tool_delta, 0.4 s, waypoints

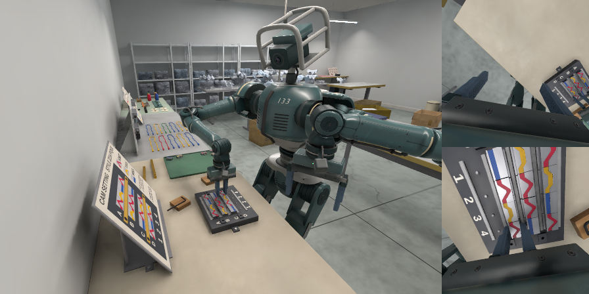R 0 531 785, 0 100 0, -93 -1 -37, 21. L 237 342 481, 0 100 0, -82 0 57, 110. Base. Camera 574, 0 38 92, 100 0 0

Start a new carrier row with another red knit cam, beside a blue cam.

R500500498501500500515 L500500500 B500500500
